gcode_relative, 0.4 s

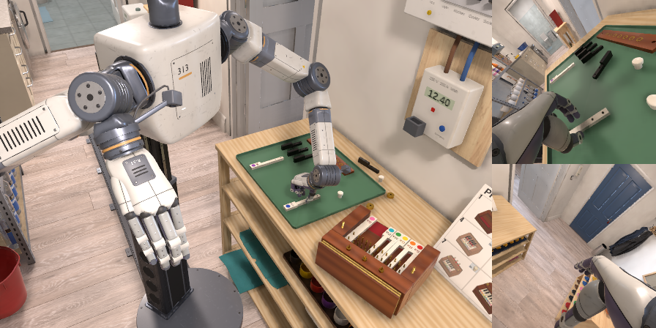R 390 -410 577, 0 0 -100, 94 -34 0, 96, tips 15 -12 123, 21 106 124, 4 106 125, -13 107 122, -28 104 102. L 317 343 37, -4 2 -100, 87 -49 -5, 24, tips 15 -28 124, 23 -66 126, 6 -67 125, -10 -40 66, -21 -40 59. Base. Camera 741 -711 1056, -43 66 -61, 84 55 0

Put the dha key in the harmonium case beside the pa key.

T2 G91 G1 X-0.9 Y0.3 Z-15.8 A0.0 B0.0 C0.0 S26.0
